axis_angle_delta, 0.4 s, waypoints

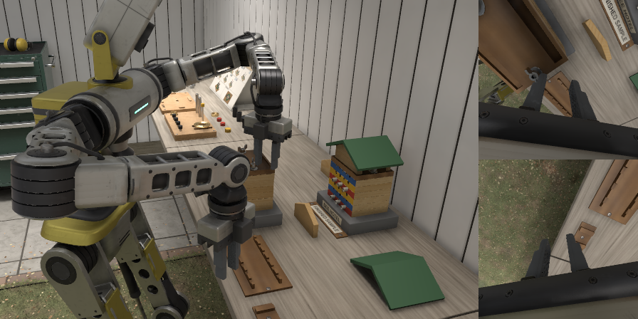R 391 -269 132, 0 0 -100, 41 91 0, 26. L 401 96 190, 0 0 -100, 94 -35 0, 36. Base. Camera 559 -944 666, -20 89 -41, 97 22 1

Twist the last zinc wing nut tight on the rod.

right position: 0.0 0.0 0.0; rotation: 0.57 0.05 0.82 0.1
left position: -2.7 0.9 0.0; rotation: -0.01 0.00 1.00 17.2
base: 0.0 0.0 0.0
